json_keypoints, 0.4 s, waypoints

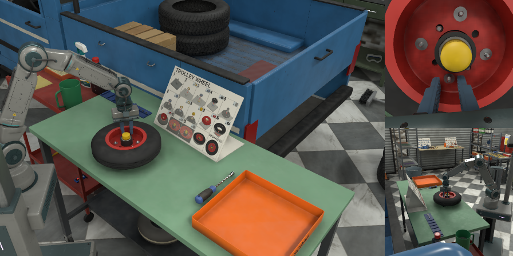R 232 -449 964, 1 0 -100, -21 98 0, 25. Base. Camera -1163 -579 1939, 82 -9 -57, -10 -99 1
{"arm": {"points": [231.5, -449.0, 1084.0, 236.8, -471.0, 964.0, 227.4, -427.2, 964.0]}, "base": [0.0, 0.0, 0.000]}

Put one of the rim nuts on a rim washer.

{"arm": {"points": [288.3, -454.9, 1133.4, 295.4, -472.2, 1013.4, 280.4, -437.5, 1013.4]}, "base": [0.1, 0.0, 0.000]}
